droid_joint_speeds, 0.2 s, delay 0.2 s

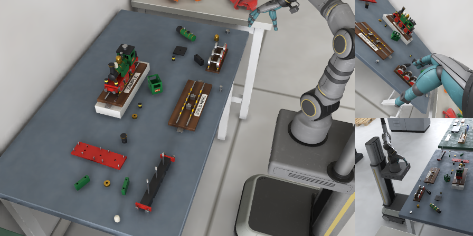R joints 41 -12 -16 101 29 71 -62, 311 -241 277, 0 0 -100, 100 0 0, 81, tips 13 -10 103, 20 89 104, 5 90 105. Torso joints 466. Base. Camera 254 996 1061, 21 -64 -74, -95 -30 -1

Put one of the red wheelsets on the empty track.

[-0.12, 0.37, 0.09, 0.11, 0.16, -0.50, -0.08, 0.17, 0.000, 0.010, 0.001, 0.000, 0.000, 0.000, 0.000, -0.018, 0.000, 0.000, 0.000, 0.000, 0.00]
